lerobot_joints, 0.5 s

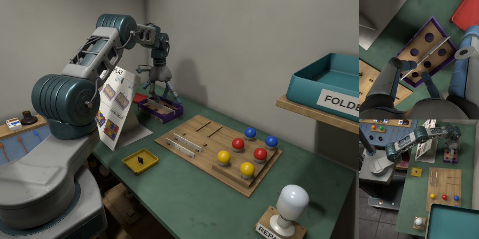R joints -36 13 54 58 1 67 21, 672 300 91, 2 0 -100, 100 3 2, 21, tips 0 -20 157, 123 0 139, 0 20 157, -123 0 139. Torso joints 590. Base. Camera 40 -422 533, 63 59 -51, 70 -72 3
{"j1.pos": -36.0, "j2.pos": 12.6, "j3.pos": 54.0, "j4.pos": 57.9, "j5.pos": 1.5, "j6.pos": 66.8, "j7.pos": 20.6, "grip.pos": 13, "thumb_x.pos": 0.0, "thumb_y.pos": -20.4, "thumb_z.pos": 157.5, "index_x.pos": 123.1, "index_y.pos": 0.0, "index_z.pos": 139.0, "middle_x.pos": 0.0, "middle_y.pos": 20.0, "middle_z.pos": 157.5, "ring_x.pos": -123.1, "ring_y.pos": 0.0, "ring_z.pos": 139.0, "t1.pos": 589.7, "forward.pos": 0.0, "left.pos": 0.0, "turn_left.pos": 0.0}

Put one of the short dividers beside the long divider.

{"j1.pos": -42.4, "j2.pos": 33.8, "j3.pos": 26.4, "j4.pos": 99.4, "j5.pos": -2.0, "j6.pos": 38.1, "j7.pos": 8.6, "grip.pos": 13, "thumb_x.pos": 0.0, "thumb_y.pos": -20.3, "thumb_z.pos": 157.5, "index_x.pos": 124.2, "index_y.pos": 0.0, "index_z.pos": 137.9, "middle_x.pos": 0.0, "middle_y.pos": 20.5, "middle_z.pos": 157.1, "ring_x.pos": -124.2, "ring_y.pos": 0.0, "ring_z.pos": 138.3, "t1.pos": 591.0, "forward.pos": 0.1, "left.pos": 0.0, "turn_left.pos": 0.0}
